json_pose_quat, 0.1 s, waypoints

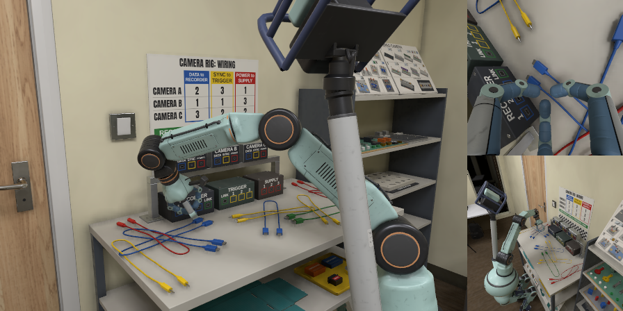R 494 229 909, 11 -55 -83, -16 82 -56, 17, tips 0 -17 133, 15 8 133, -14 8 132. Base. Camera -403 773 1296, 77 -61 -20, -62 -79 0
{"arm": {"position": [0.494, 0.229, 0.909], "rotation": [0.029, -0.092, 0.952, -0.289], "gripper": 0.017, "thumb": [0.000, -0.017, 0.133], "index": [0.015, 0.008, 0.133], "middle": [-0.014, 0.008, 0.132]}, "base": [0.000, 0.000, 0.000]}

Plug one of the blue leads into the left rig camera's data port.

{"arm": {"position": [0.494, 0.225, 0.905], "gripper": 0.018, "thumb": [0.000, -0.016, 0.132]}}
